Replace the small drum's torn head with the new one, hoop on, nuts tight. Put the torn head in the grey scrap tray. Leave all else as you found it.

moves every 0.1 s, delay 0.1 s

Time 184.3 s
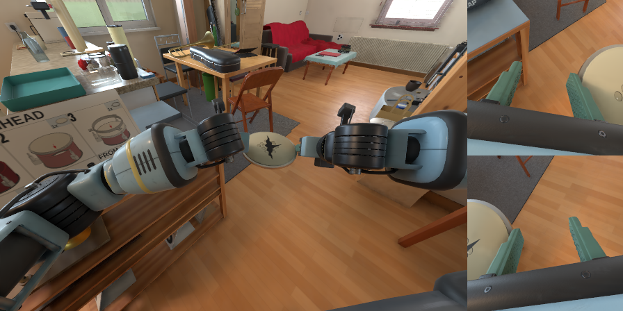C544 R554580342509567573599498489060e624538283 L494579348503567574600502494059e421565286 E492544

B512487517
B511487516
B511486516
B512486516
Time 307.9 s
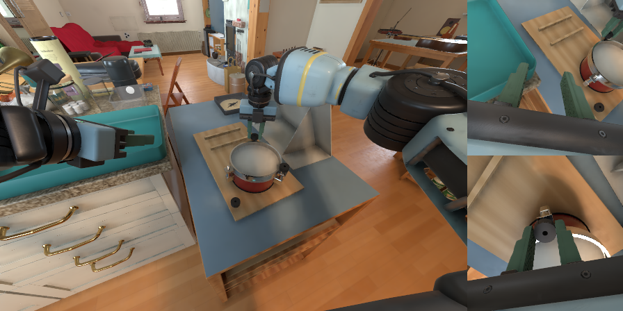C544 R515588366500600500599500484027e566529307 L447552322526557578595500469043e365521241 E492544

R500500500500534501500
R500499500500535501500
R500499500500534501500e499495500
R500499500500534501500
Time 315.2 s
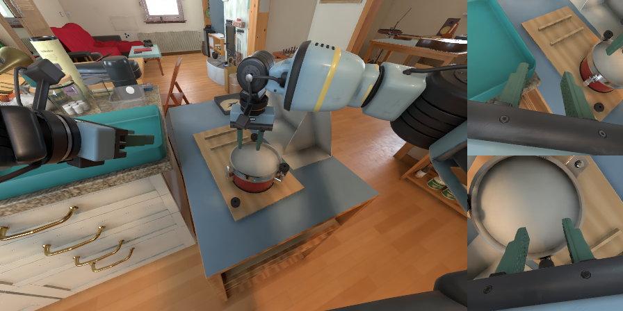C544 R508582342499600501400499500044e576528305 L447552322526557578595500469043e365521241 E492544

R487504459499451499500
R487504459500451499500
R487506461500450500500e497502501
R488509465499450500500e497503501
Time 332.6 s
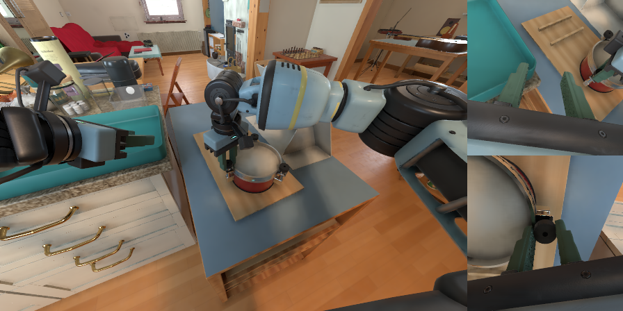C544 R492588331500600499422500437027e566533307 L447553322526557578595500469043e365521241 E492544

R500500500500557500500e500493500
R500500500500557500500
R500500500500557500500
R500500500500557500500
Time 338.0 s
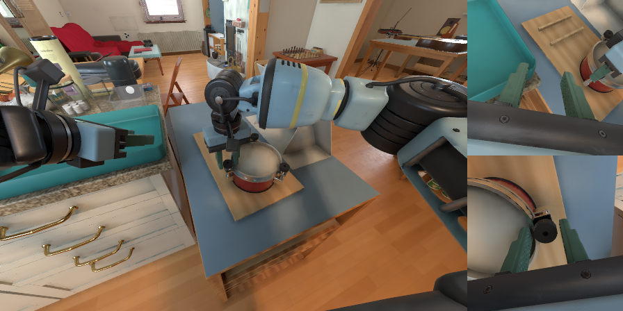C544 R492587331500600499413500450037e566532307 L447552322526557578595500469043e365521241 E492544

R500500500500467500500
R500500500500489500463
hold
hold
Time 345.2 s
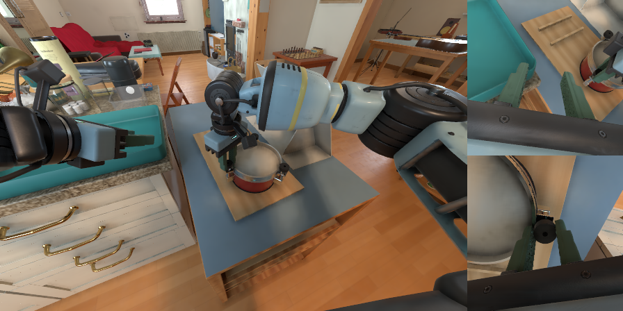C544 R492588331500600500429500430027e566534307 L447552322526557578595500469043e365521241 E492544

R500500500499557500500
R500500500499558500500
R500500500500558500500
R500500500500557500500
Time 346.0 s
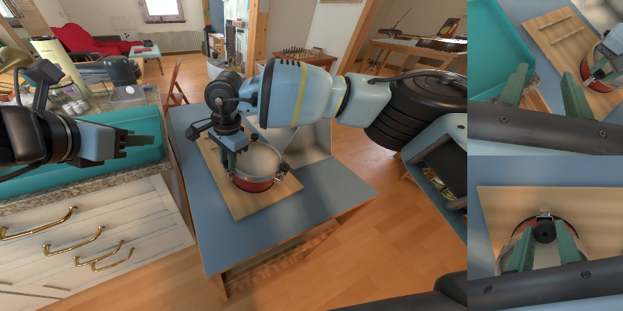C544 R492588331500600500443500582027e566529307 L447552322526557578595500469043e365521241 E492544

R500500500500558500500
R500500500500558501500
R500500500500557501500e500494499
R500500500500557500500
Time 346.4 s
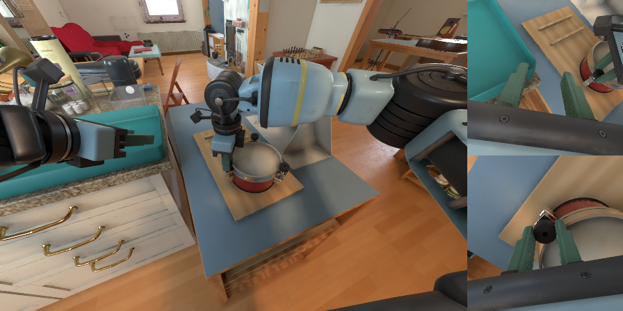C544 R492588331500600500527500596027e566528306 L447552322526557578595500469043e365521241 E492544

R500500500499557500500
R500500500499558500500
R500500500500557500500e499491498
R500500500500557500500
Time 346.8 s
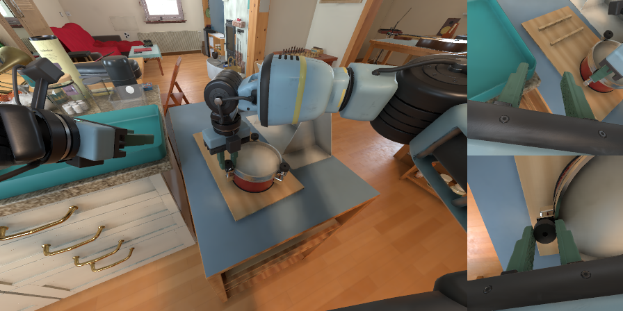C544 R492588331500600500591499541027e566525306 L447552322526557578595500469043e365521241 E492544

R500500500500557501500
R500500500500557501500
R500500500500557501500e498489497
R500500500500557501500
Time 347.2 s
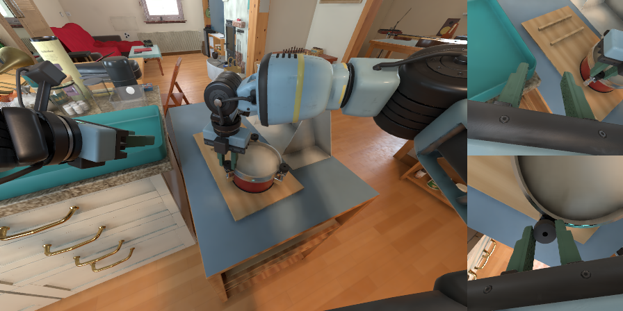C544 R492588331501600500590500456027e565522305 L447553322526557578595500469043e365521241 E492544

R500500500500558500500
R500500500500558500500
R500500500500553501510
R500500500500533501500
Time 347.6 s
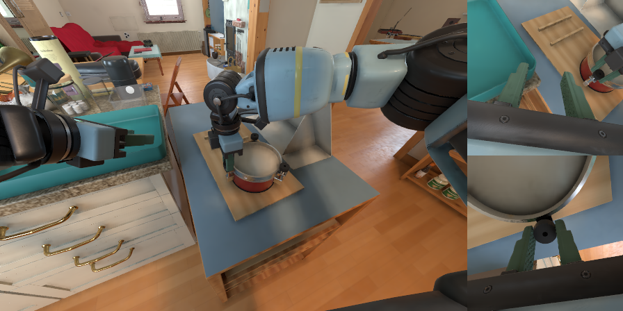C544 R493588331500600500515500401034e563517304 L447552322526557578595500469043e365521241 E492544

R500500500500511500500
hold
hold
hold
R500499500500475500500
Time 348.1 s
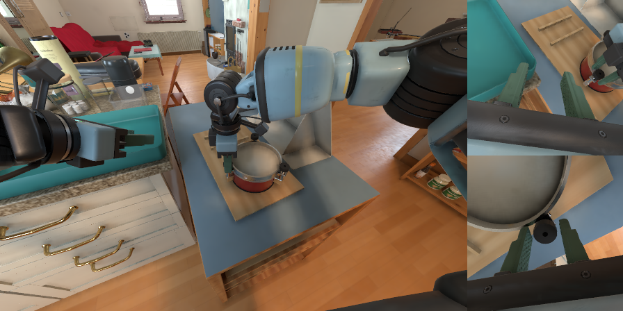C544 R493588331500600500505500400037e563516303 L447552322526557578595500469043e365521241 E492544

R500500500500451500500
R500500500500443500500
R500500500500442500500
R500500500500442500500e502507502
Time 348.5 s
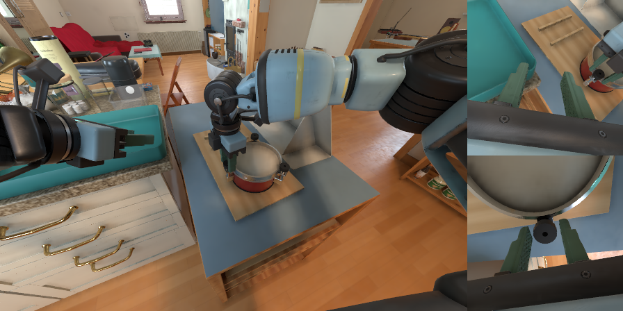C544 R492588331500600500560500420037e564519304 L447552322526557578595500469043e365521241 E492544

R500500500500442500500
R500500500501442500500
R500501500501442500500
R500500500500442500500e501505501
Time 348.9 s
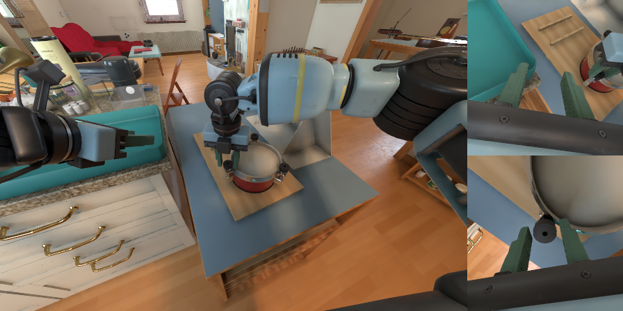C544 R493588331500600500600500496037e565523305 L447552322526557578595500469043e365521241 E492544

R500500500500442500500
R500499500500442500500
R500500500500442500500
R500500500500442500500e500504501
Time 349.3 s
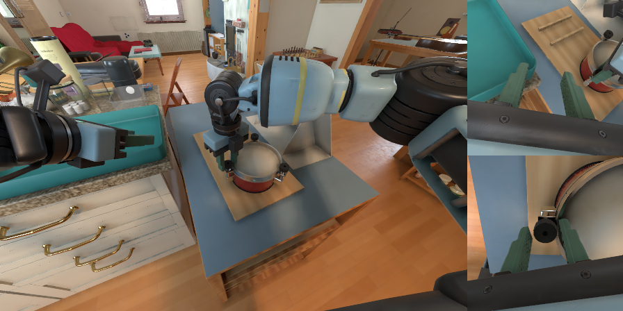C544 R492588331500600500557500582037e566527306 L447552322526557578595500469043e365521241 E492544

R500500500500442500500
R500500500500442500500
R500501500500443500500
R500500500500442500500
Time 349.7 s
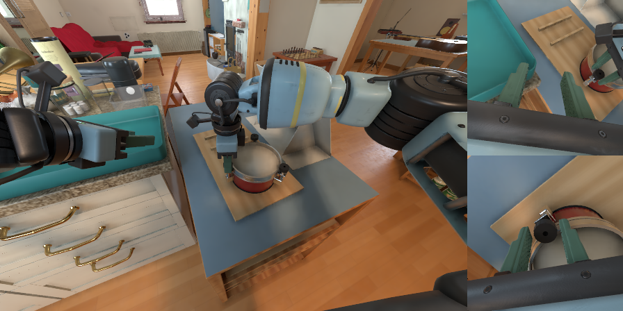C544 R492589331500600500472500596037e566530307 L447553322526557578595500469043e365521242 E492544

R500500500500442500500e501503501
R500500500500442500500
R500499500500446500500
R500500500500467500500
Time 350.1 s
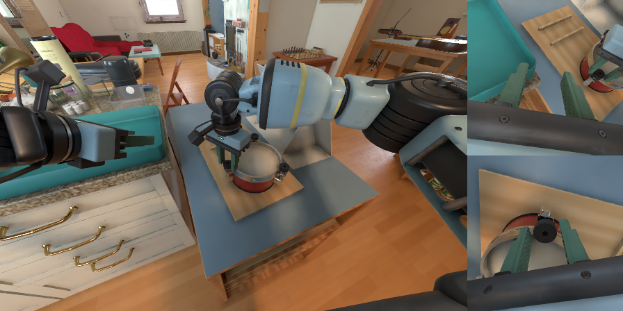C544 R492588331500600500413500549037e566531307 L447552322526557578595500469043e365521241 E492544

R500500500500489500463
hold
R500500500
hold
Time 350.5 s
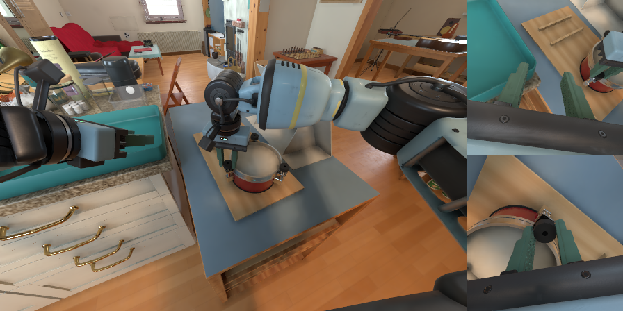C544 R492588331500600500402500522027e566532307 L447552322526557578595500469043e365521241 E492544

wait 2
R500500500500523500500
R500500500500545500500e501494500
R500500500500552500500
R500500500500553500500
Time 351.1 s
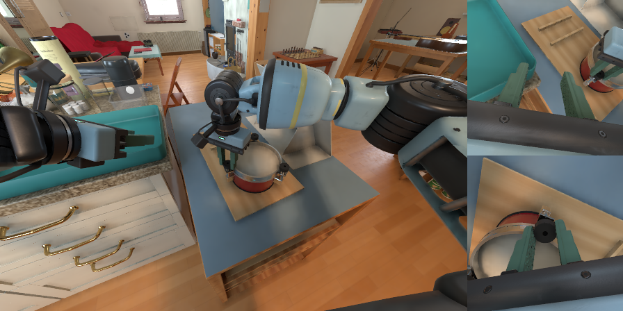C544 R492588331500600500415500553027e566531307 L447552322526557578595500469043e365521241 E492544

R500500500500554500500
R500500500500553500500
R500500500500553500500e499494499
R500500500500554500500
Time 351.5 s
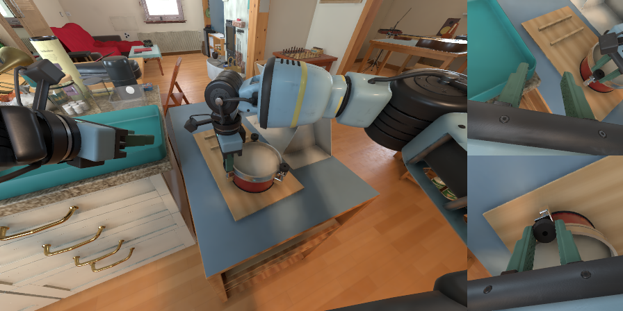C544 R492588331500600500480500598027e566529307 L447552322526557578595500469043e365521241 E492544

R500500500500553500500
R500500500500552500500
R500500500500546500500e499494499
R500500500500539500500
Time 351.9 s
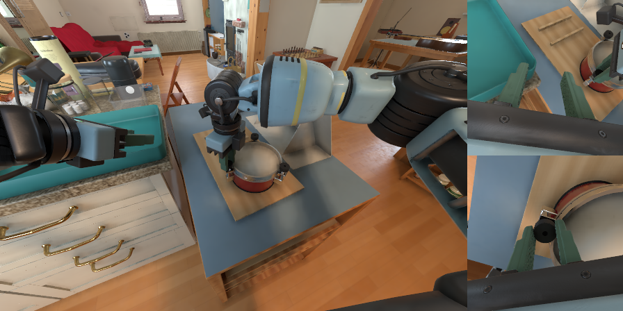C544 R492588331500600500558500582027e566527306 L447552322526557578595500469043e365521241 E492544

R500500500500535500500
R500500500500534500500
R500500500500535500500e500493498
R500500500500535500500
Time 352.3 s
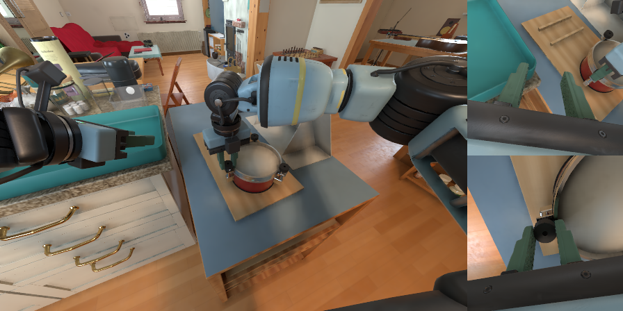C544 R492588331500600500592500538027e566525306 L447553322526557578595500469043e365521241 E492544

R500500500500535500500
R500500500500535500500
R500500500500535501500
R500500500500535501500
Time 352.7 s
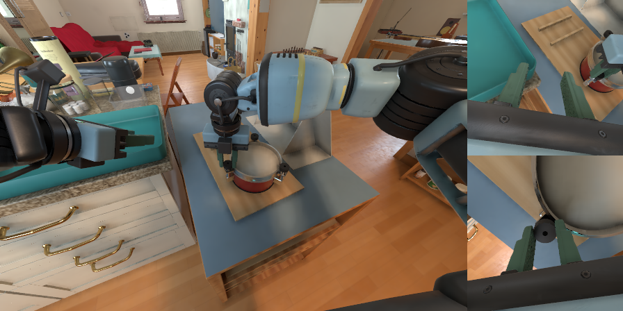C544 R492588331501600500599500486027e565523305 L447552322526557578595500469043e365521241 E492544

R500500500500534500500
R500499500500533500500
R500499500500526500500
R500500500500497500500
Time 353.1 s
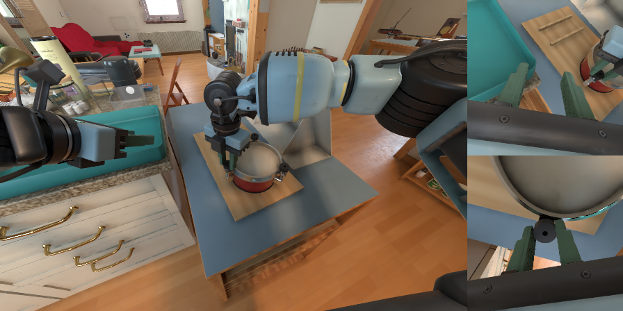C544 R492588331501600500580500439027e564521305 L447552322526557578595500469043e365521241 E492544

hold
hold
hold
hold
R500500500500500500518
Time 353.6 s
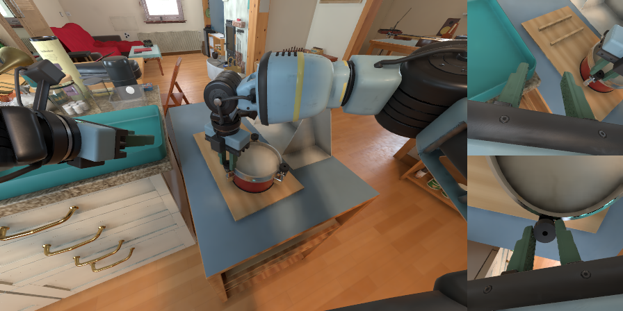C544 R492588331501600500581500441026e565521305 L447552322526557578595500469043e365521241 E492544

hold
hold
hold
R500499500
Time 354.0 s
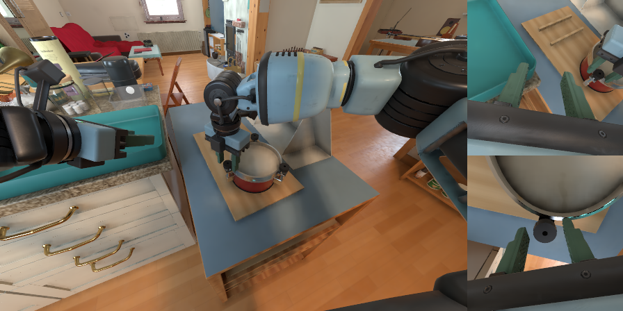C544 R492588331501600500581500441044e565521305 L447552322526557578595500469043e365521241 E492544

R501490500
R504479500500499500500
R519478501505496500500
R536484503511492500500
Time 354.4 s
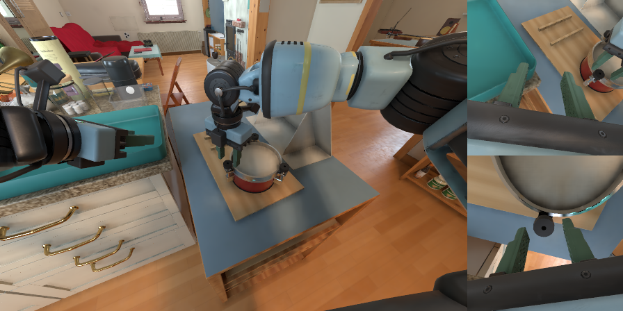C544 R496581331501600503582501443044e569518304 L447552322526557578595500469043e365521241 E492544

R549490505514490500500
R554494505515489499500e555491483
R554495505515489498500e554493479
R554495505515489497500e554497475
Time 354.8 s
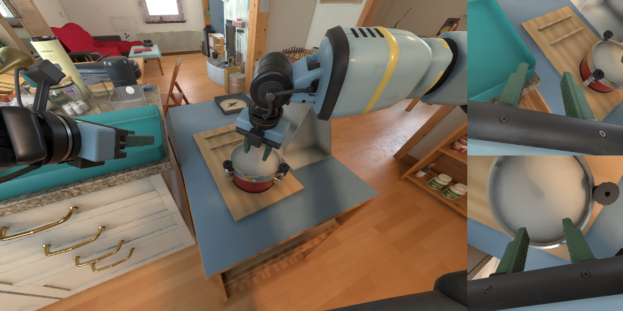C544 R519578334499597526591512459044e593514296 L447552322526557578595500469043e365521241 E492544

R554495505515489497500
R554494505516489496500
R554494504516490495500e552520467
R554494504515490495500
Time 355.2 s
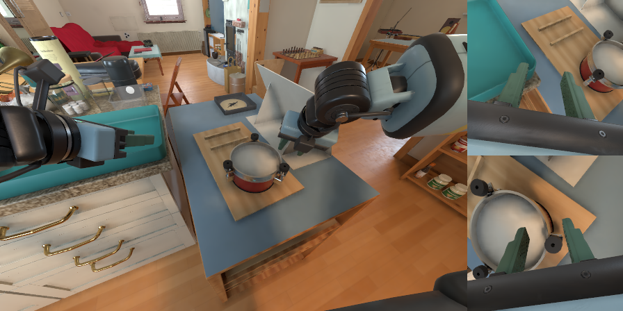C544 R543575336498588548597515479044e617518283 L447552322526557578595500469043e365521241 E492544

R555494505515491494500
R554493505516491494500
R554494505516491493500
R553494504516492493500
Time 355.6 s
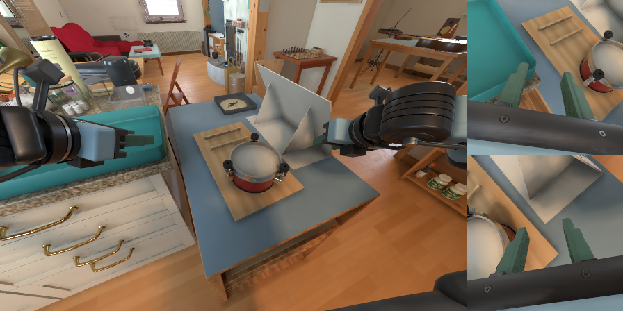C544 R564572339496576565599510494044e632527268 L447552322526557578595500469043e365521241 E492544

R545494503513494494500
R535495503510496495500
R524497502508497496500
R516498501505498497500
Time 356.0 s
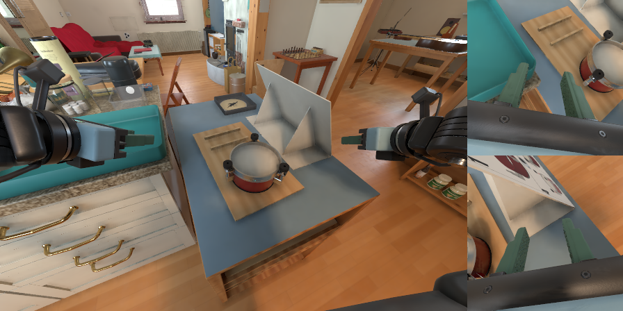C544 R582570340496563578600501504044e642539248 L447552322526557578595500469043e365521241 E492544

R509499501502499499500
R504499501501500500500
hold
R499500500
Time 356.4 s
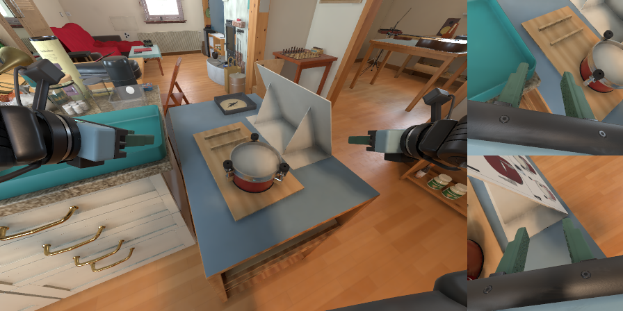C544 R586569340496560580600499505044e644542243 L447552322526557578595500469043e365521241 E492544

hold
hold
hold
hold
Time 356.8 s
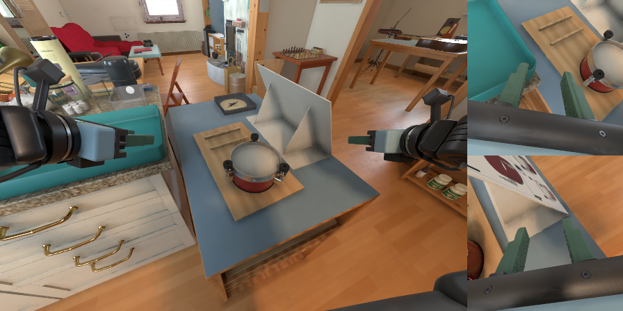C544 R586569340496560580600499505044e644542243 L447552322526557578595500469043e365521241 E492544

hold
hold
hold
hold
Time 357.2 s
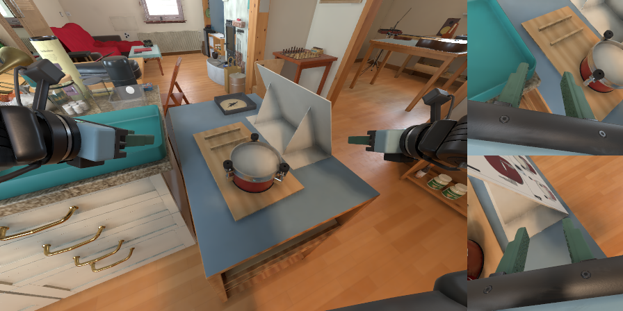C544 R586569340496560580600500505044e644542243 L447552322526557578595500469043e365521241 E492544

done
